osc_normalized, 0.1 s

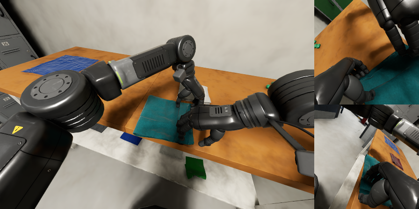R 339 -156 928, 5 9 -99, 49 87 11, 40, tips 15 20 125, 21 74 125, 4 75 125, -12 75 121, -27 77 109. L 493 -198 901, 8 18 -98, 37 91 19, 45, tips 15 -17 124, 21 -77 125, 4 -77 125, -13 -77 121, -27 -79 109. Head -10 30. Camera 204 -18 1212, 71 -15 -69, -16 -99 4

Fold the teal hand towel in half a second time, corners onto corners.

[0.005, 0.034, -0.001, 0.016, -0.013, 0.013, 0.16, 0.000, 0.000, 0.000, 0.000, 0.000, 0.000, 0.000, 0.000, 0.000, 0.000, 0.000, 0.000, 0.000, 0.000, 0.000, 0.000, 0.000, 0.000, 0.000, 0.000, 0.000, 0.03, 0.000, 0.000, 0.000, 0.000, 0.000, 0.000, 0.000, 0.000, 0.000, 0.000, 0.000, 0.000, 0.000, 0.000, 0.000, 0.000, 0.000]
